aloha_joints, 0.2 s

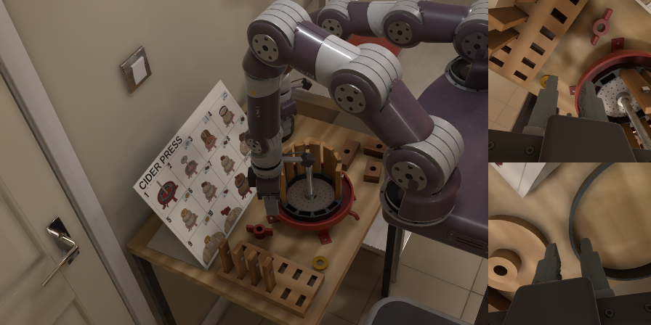R joints 1 94 -5 55 1 36 -67, 569 -198 58, 0 1 -100, 91 -42 0, 25. L joints -5 43 19 112 1 6 30, 392 162 193, 0 0 -100, 44 -90 0, 28. Torso joints 920. Base. Camera -87 859 1219, 43 -55 -72, -85 -51 -12
[-0.082, 0.757, 0.324, 1.948, 0.010, 0.109, 0.523, 0.29, 0.021, 1.636, -0.085, 0.958, 0.015, 0.629, -1.172, 0.27, 0.920, 0.000, 0.000, 0.000]

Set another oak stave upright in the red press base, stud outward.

[0.054, 0.769, 0.352, 1.982, 0.039, 0.035, 0.787, 0.29, 0.021, 1.636, -0.085, 0.958, 0.014, 0.630, -1.171, 0.27, 0.920, 0.000, 0.000, 0.000]
